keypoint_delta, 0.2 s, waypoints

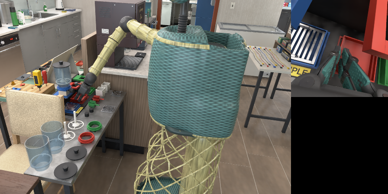R -495 900 1651, -51 84 15, 18 -6 98, 7. Base. Camera 952, 2 46 89, 100 -4 0

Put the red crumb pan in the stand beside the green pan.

R502502497500499508498500494
